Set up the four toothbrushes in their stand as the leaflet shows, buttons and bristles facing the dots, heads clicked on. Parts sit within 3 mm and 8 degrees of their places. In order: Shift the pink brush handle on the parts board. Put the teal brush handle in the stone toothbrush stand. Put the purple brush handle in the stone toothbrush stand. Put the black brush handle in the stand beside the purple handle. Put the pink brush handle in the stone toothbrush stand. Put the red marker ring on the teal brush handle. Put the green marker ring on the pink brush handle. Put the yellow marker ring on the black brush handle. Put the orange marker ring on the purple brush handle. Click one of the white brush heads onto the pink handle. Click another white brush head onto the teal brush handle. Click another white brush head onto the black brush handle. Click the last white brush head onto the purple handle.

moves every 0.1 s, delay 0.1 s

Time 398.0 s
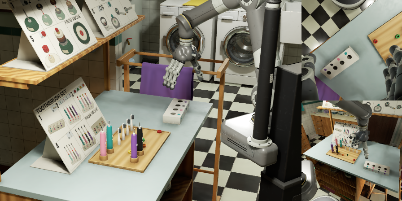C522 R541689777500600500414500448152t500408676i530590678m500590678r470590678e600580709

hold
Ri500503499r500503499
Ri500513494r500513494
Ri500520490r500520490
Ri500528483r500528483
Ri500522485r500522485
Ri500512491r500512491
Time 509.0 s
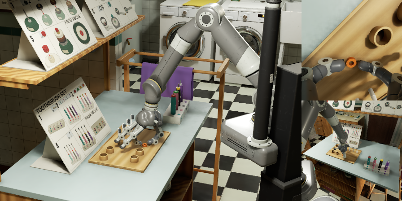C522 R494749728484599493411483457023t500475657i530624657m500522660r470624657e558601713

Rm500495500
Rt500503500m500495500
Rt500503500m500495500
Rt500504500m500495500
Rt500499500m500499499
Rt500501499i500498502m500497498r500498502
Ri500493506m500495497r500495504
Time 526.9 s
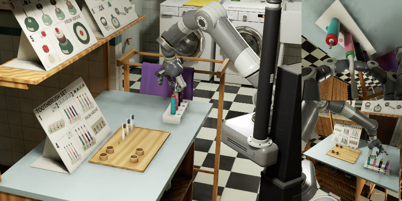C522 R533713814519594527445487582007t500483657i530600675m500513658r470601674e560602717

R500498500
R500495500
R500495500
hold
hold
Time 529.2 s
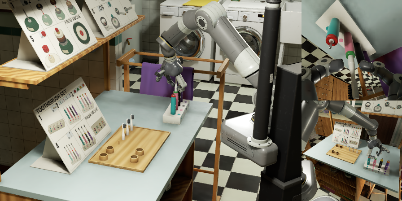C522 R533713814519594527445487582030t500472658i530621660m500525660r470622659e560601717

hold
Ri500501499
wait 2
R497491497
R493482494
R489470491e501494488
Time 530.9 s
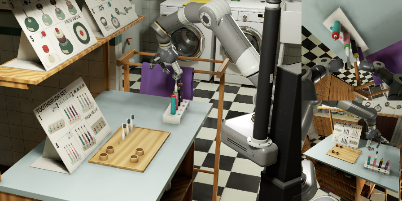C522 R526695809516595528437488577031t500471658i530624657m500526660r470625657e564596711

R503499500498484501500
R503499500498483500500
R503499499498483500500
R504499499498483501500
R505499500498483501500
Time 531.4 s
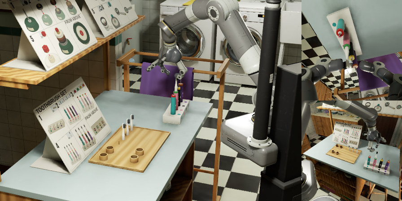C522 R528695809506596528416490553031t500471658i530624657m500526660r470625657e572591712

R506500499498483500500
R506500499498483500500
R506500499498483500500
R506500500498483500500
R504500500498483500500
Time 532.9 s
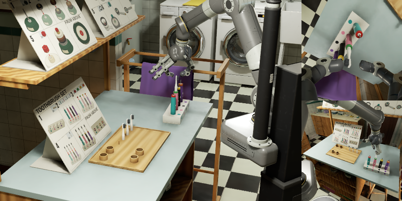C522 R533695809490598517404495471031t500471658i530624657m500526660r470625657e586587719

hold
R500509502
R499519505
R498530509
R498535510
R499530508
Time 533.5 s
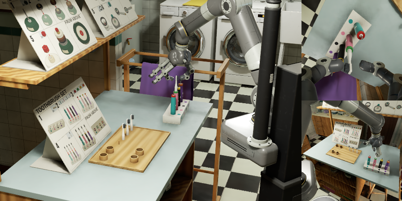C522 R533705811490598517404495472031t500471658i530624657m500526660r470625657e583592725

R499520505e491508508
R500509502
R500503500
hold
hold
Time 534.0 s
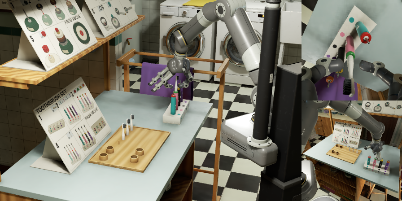C522 R532713813490598517404495472031t500471658i530624657m500526660r470625657e580594728

Rt500504500m500496500
Rt500505500m500495500
Rt500505500
Rt500504500m500495500
Rt500503500m500495500
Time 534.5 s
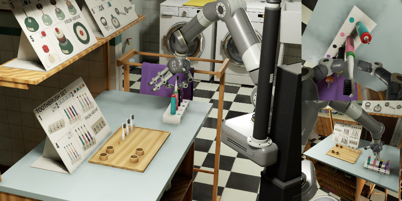C522 R532713813490598517404495472020t500477658i530624657m500520660r470625657e580594728

Rt500503500m500495500
Rt500503500m500495500
Rt500504500m500495500
Rt500504500m500495500
Rt500501500m500495500
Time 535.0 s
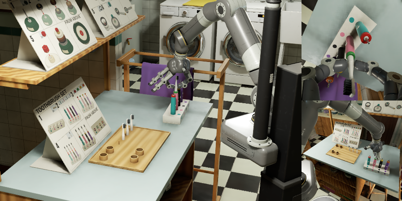C522 R532713813490598517404495472010t500480659i530624657m500513660r470625657e580594728

Rt500502498i500498501m500496497r500498501
R500500500t500505496i500493506m500491494r500494505
Rt500509495i500493506m500487492r500493506
R500501500i500492506m500488493r500492506
R500502500500501500500t500509496i500492506m500487493r500492506
R500501500500504500500i500492506r500492506
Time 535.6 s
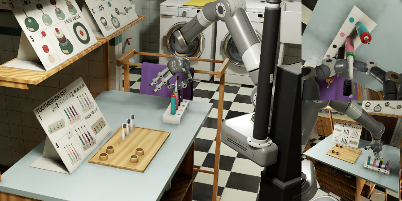C522 R532713813490598517404495472007t500481657i530616664m500512659r470616664e580594728

R500501500500507500500i500492505r500492505
R500501500500508500500i500492505r500492505
R500501500500506500500i500492505r500492505
R500501500500503500500i500492505r500492505
Ri500492504r500492504
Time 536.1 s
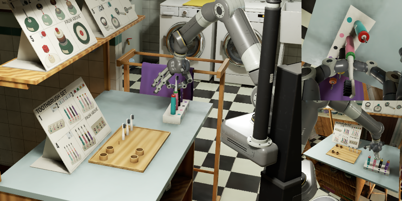C522 R532713813491598518402495483007t500482657i530604672m500512659r470604672e578594727

hold
hold
R500500500t500512494i500497501m500481489r500497501
R500498500500499500500t500513493m500480488
R500498500500495500500
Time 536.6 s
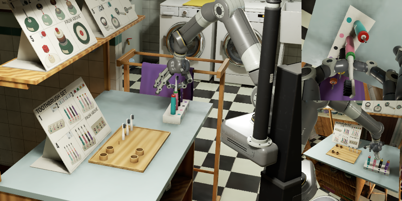C522 R532713813492598518402495483006t500482657i530595676m500512659r470596676e579594727

R500499501500493500500m500480488
R500500501500494500500
R500502500500496500500
R501503500500498500500
R501505499
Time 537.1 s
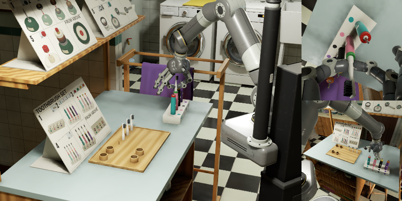C522 R532713814490598517404495473006t500482657i530595676m500512659r470595676e580594728

R500506500500501500500
R499506499499504500500
R499506499499507500500
R500506500500510500500
R500506500500509499500
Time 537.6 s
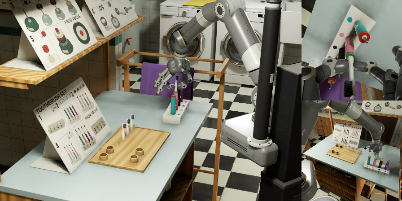C522 R532713814491598519401494484006t500482657i530595676m500512659r470595676e579594727

R500505499499506499500
R500503500
R500501500500501500500
hold
hold
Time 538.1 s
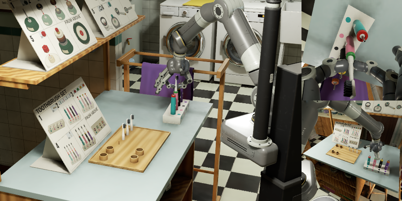C522 R532713814493598519401495488006t500482657i530595676m500512659r470595676e578594726

R500501500
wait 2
R500500500
R500499500500499500500
R500499500500495500500
R500499500500492500500
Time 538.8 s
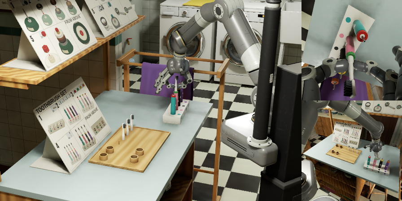C522 R532713813492598518401495485006t500482657i530595676m500512659r470595676e578594727

R501499500500491500500
R501499500500491500500
R500500501500493500500
R500501502
R500502502500499500500
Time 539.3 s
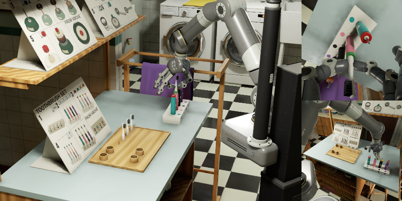C522 R532713814490598517404495472006t500482657i530595676m500512659r470595676e580594728

R501503502
hold
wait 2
R501504501
R502505502
hold
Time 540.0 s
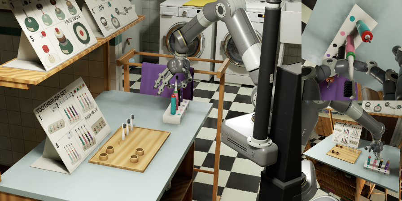C522 R532713814490598517404495471006t500482657i530595676m500512659r470595676e580594729

R501505501
hold
hold
R501505501499502500500
R501505501499504500500
R501505501500506500500
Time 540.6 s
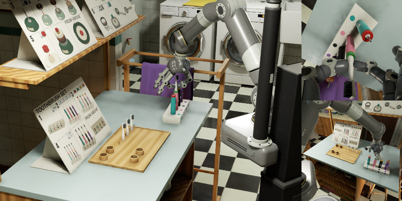C522 R532713815490598517404494473006t500482657i530595676m500512659r470595676e580595729

R501505501500508500500
R501505501500507500500
R501505501500505499500
hold
hold
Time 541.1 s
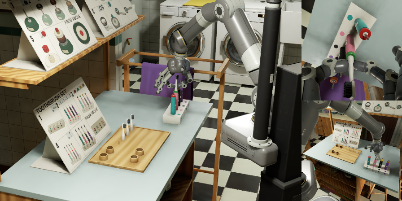C522 R532713815492598518401495484006t500482657i530595676m500512659r470595676e578595728

hold
R501505500500503500500
R500505500500505500500
R500504499499504500500
R500503497
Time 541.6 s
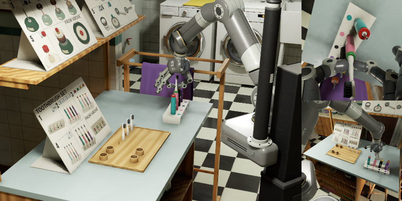C522 R532713815492598519401494488006t500482657i530595676m500512659r470595676e578595727

R500502497500501500500
R500500497
R500498498500499499500
R500496499500498500500t500512494m500479487
R500496500
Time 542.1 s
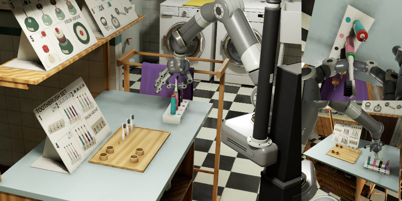C522 R532713814493598518401495488006t500482657i530595676m500512659r470595676e578594726

hold
hold
hold
hold
R500500500500497500500
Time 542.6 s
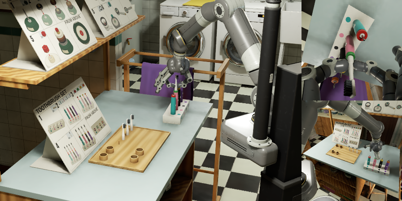C522 R532712813492598518401494487006t500482657i530595676m500512659r470595676e579594726

R500501500500494500500
R500502500500491500500
R500502500500490500500
R501502501500493500500
R501502501500496500500
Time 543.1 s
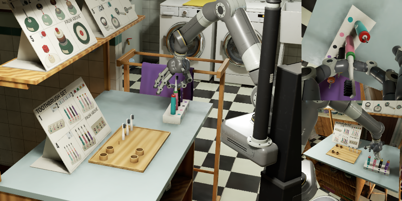C522 R532713814490598517404495474006t500482657i530595676m500512659r470595676e581594728

R501503502
R501505503
R501505503500501500500
R501506503499503500500
R501506502499507500500
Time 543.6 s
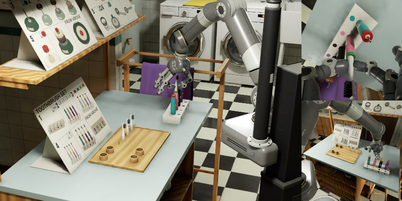C522 R532713815489598517404494472006t500482657i530595676m500512659r470595676e580595729

R501505501500510499500
R501505501500511499500
R500505500500509500500e490503496
R500504499500506500500
R500503497
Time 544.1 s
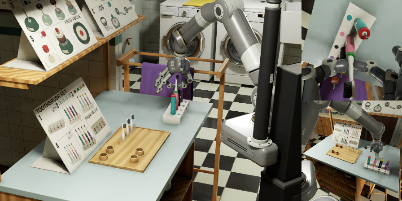C522 R532713815492598519401494488006t500482657i530595676m500512659r470595676e577595727

R500502497
R499500497
hold
R500501499
hold
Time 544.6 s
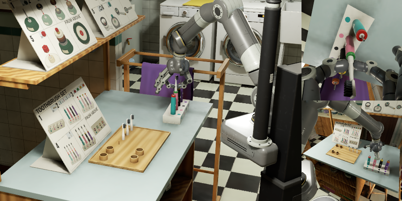C522 R532713814493598519401495490006t500482657i530595676m500512659r470595676e577595726

hold
hold
R500498500
R500495500500499500500
hold
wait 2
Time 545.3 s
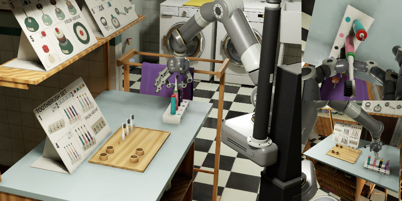C522 R532712813493598519401495489006t500482657i530595676m500512659r470595676e577594726

R500502500500499500500
R501504500500498500500
R501503500
R500501500
hold
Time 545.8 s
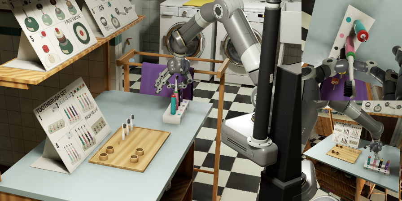C522 R532713813492598518401495487006t500482657i530595676m500512659r470595676e577594726

hold
Rt500509496m500483490
Rt500503499m500494497
Rt500499500m500501500
Rt500498500m500502500
Rt500497500m500502500
Rt500496500m500503500
Rt500488500i500514493m500513500r500514493
Rt500490500i500517491m500512500r500520489
Rt500494500i500517490m500508500r500520488
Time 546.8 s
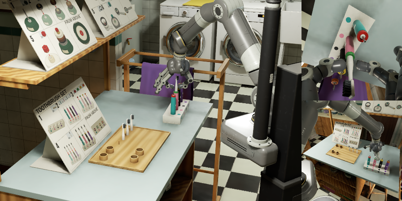C522 R532713813492598518401495487028t500472657i530606671m500523660r470607670e577594726

Rt500499500i500516489r500515489
Ri500513490r500511491
Rt500501501i500509492
R500499499i500505496
R500497493500501500500r500502498
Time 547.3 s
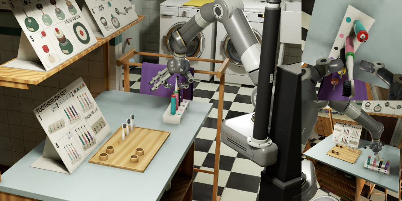C522 R532713813492598518401495487031t500471658i530623658m500526660r470623658e577594726

R500494485499502500500
R496490476499505500500
R490489470499509500500
R482493470498513499500
R476497474498515499500
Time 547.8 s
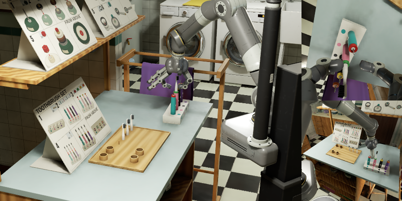C522 R528709800495598518400494501031t500471658i530625657m500526660r470624657e577590717

R472500480498516500500
R472502485498517500500
R471504488498516500500
R470506489498516500500
R470509488498516501500
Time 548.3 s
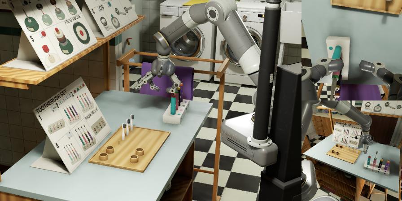C522 R512710792500599515406495533031t500471658i530625657m500526660r470624657e566595713

R471511487498516501500
R471514486498516501500
R471517485498516502500
R471520484499516502500
R472521483499516502500e477519492
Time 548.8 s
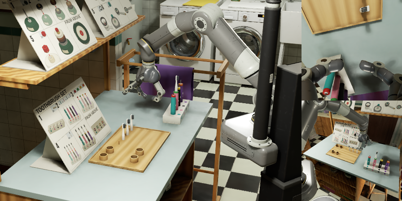C522 R496719784502599511421495561031t500471658i530625657m500526660r470624657e554604712

R476522483499514502500
R481520485499511501500
R487515490499508501500
R492509494500505501500
R497504497500502501500
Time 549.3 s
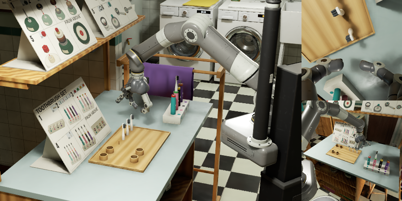C522 R486728777503600509435495576031t500471658i530625657m500526660r470624657e545612709

hold
hold
hold
R497505498t500503500m500497500
R494512495t500503498i500499501m500495498r500499502
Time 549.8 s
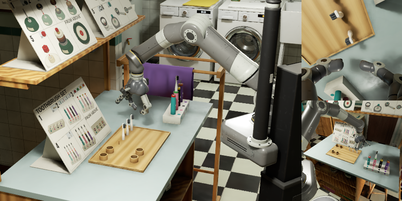C522 R485729776502600508435495576030t500472658i530625657m500525660r470624657e545613709

R490520492t500503500i500500499m500498500r500501500
R488525489t500503498i500499501m500495498r500498502
R487527488t500501501i500501499m500501501r500500499
R487526488t500502499i500498502m500495499r500499501
R490520491t500500501i500499500m500502502r500505496
